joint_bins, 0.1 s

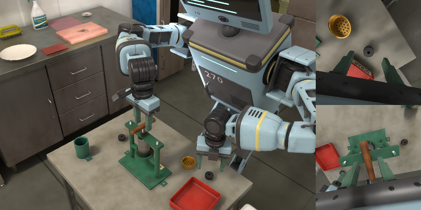R joints 133 7 -91 70 -77 96 -117, 556 -5 220, 0 -1 -100, 0 -100 1, 44. L joints 125 47 -105 124 -93 79 113, 417 191 62, 0 0 -100, -60 80 0, 66. Torso joints 381. Base. Camera 1035 571 857, -55 -58 -60, -73 69 0

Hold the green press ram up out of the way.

127 128 127 129 127 127 128 101 133 129 131 129 134 131 95 154 128 128 128 128
